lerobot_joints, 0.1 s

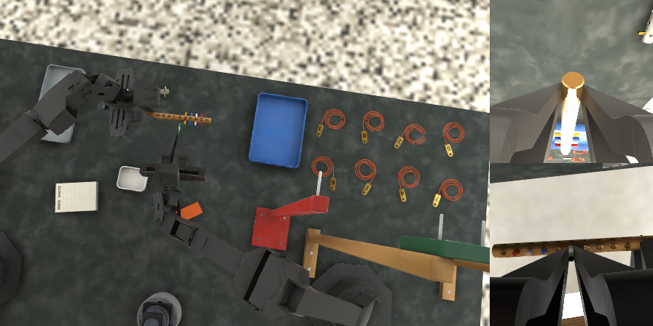R joints 69 42 84 -97 68 130, 433 -9 104, 99 2 -13, -2 100 6, 4. L joints 38 37 59 19 69 -56, 479 62 116, 2 -41 -91, 100 1 2, 13. Camera 247 -185 965, 16 1 -99, 9 -100 0
{"right_j1.pos": 69.4, "right_j2.pos": 42.4, "right_j3.pos": 84.1, "right_j4.pos": -97.2, "right_j5.pos": 67.9, "right_j6.pos": 129.7, "right_grip.pos": 6, "left_j1.pos": 38.0, "left_j2.pos": 36.9, "left_j3.pos": 58.9, "left_j4.pos": 19.5, "left_j5.pos": 68.7, "left_j6.pos": -56.2, "left_grip.pos": 20}

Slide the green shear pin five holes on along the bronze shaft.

{"right_j1.pos": 69.4, "right_j2.pos": 42.5, "right_j3.pos": 84.0, "right_j4.pos": -97.2, "right_j5.pos": 67.9, "right_j6.pos": 129.7, "right_grip.pos": 5, "left_j1.pos": 38.0, "left_j2.pos": 36.9, "left_j3.pos": 58.9, "left_j4.pos": 19.5, "left_j5.pos": 68.7, "left_j6.pos": -56.2, "left_grip.pos": 13}
